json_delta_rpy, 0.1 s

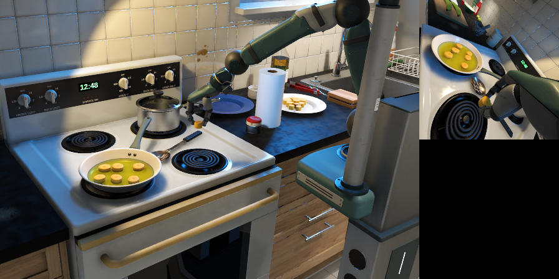R 430 365 164, 0 -1 -100, 72 69 -1, 10, tips 15 29 124, 16 65 125, 6 44 65. Base. Camera -722 1067 725, 76 -49 -42, -53 -85 4

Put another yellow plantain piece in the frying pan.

{"arm": {"position": {"x": -2.7, "y": 24.6, "z": -1.7}, "rotation": {"roll": 0.4, "pitch": 0.1, "yaw": 2.2}, "grip": 0.00}}
